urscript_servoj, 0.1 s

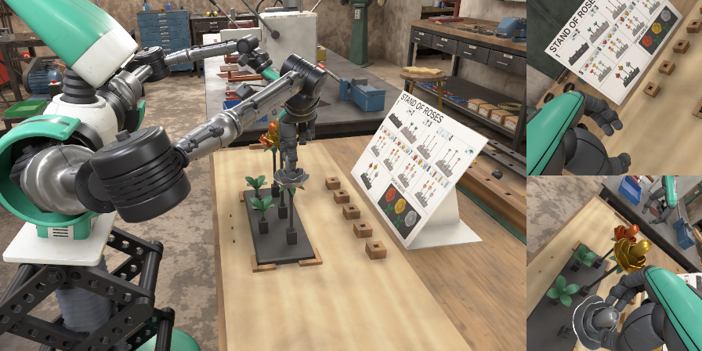R joints 126 50 -99 96 131 -70 -44, 499 -109 246, 2 -1 -100, 5 100 -1, 29, tips 14 25 124, 24 68 125, 6 69 126, -10 40 66, -21 39 59. L joints 134 75 -109 102 99 -63 3, 550 319 215, 0 0 -100, -91 41 0, 30, tips 15 -24 124, 23 -69 125, 6 -69 125, -10 -40 66, -21 -39 60. Torso joints 188. Base. Camera 360 -895 598, 9 89 -44, 99 -12 -4
servoj([2.1977, 0.8651, -1.7263, 1.6685, 2.2785, -1.2259, -0.7684]) # right
rq_move(178) # right
set_thumb([0.014, 0.025, 0.124]) # right
set_index([0.024, 0.068, 0.125]) # right
set_middle([0.006, 0.069, 0.126]) # right
set_ring([-0.010, 0.040, 0.066]) # right
set_little([-0.021, 0.039, 0.059]) # right
servoj([2.3307, 1.3016, -1.9108, 1.7798, 1.7227, -1.0947, 0.0543]) # left
rq_move(174) # left
set_thumb([0.015, -0.024, 0.124]) # left
set_index([0.023, -0.069, 0.125]) # left
set_middle([0.006, -0.069, 0.125]) # left
set_ring([-0.010, -0.040, 0.066]) # left
set_little([-0.021, -0.039, 0.060]) # left
set_torso([0.188])
set_base([0.000, 0.000, 0.0000])

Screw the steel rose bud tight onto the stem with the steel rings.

servoj([2.1002, 0.7092, -1.6516, 1.4272, 2.4097, -1.5260, -1.2268]) # right
rq_move(179) # right
set_thumb([0.015, 0.025, 0.124]) # right
set_ring([-0.010, 0.040, 0.065]) # right
servoj([2.3300, 1.3017, -1.9110, 1.7790, 1.7235, -1.0942, 0.0535]) # left
set_base([0.000, 0.000, 0.0001])
